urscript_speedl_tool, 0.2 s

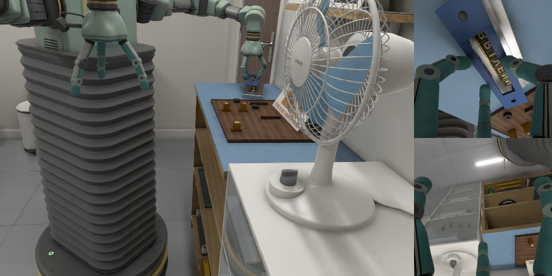R -209 192 706, 0 100 0, 56 0 83, 142, tips 0 -82 147, 71 41 147, -71 41 147. L 203 321 1403, 1 100 -1, 98 -1 -18, 49, tips 0 38 146, 27 -11 146, -28 -12 146. Base. Camera 391, 2 41 91, 100 -5 0

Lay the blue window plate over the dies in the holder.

speedl(in_tool([-0.003, 0.001, 0.001, 0.00, 0.00, 0.00]), a=5) # right
rq_move(0) # right
set_thumb([0.000, 0.000, 0.000]) # right
set_index([0.000, 0.000, 0.000]) # right
set_middle([0.000, 0.000, 0.000]) # right
speedl(in_tool([0.006, 0.023, 0.003, 0.00, 0.00, 0.00]), a=5) # left
rq_move(194) # left
set_thumb([0.000, 0.000, 0.000]) # left
set_index([0.000, 0.000, 0.000]) # left
set_middle([0.000, 0.000, 0.000]) # left
set_base([0.000, 0.000, 0.00])
